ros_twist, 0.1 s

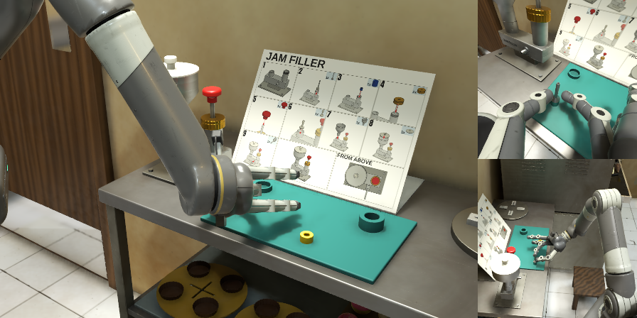R 578 -109 65, 41 76 -50, 90 -44 6, 14, tips 0 -20 176, 30 125 157, 0 18 178, -30 125 157. Base. Camera 261 -991 562, 32 85 -41, 93 -36 -1

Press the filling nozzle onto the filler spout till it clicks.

twist: {linear: {x: 0.007, y: 0.025, z: -0.017}, angular: {x: 0.00, y: 0.00, z: 0.00}}
gripper: {position: 0.006}
thumb: {thumb_x: 0.000, thumb_y: 0.000, thumb_z: 0.000}
index: {index_x: 0.000, index_y: 0.000, index_z: 0.000}
middle: {middle_x: 0.000, middle_y: 0.000, middle_z: 0.000}
ring: {ring_x: 0.000, ring_y: 0.000, ring_z: 0.000}
cmd_vel: {linear: {x: 0.000, y: 0.000}, angular: {z: 0.00}}
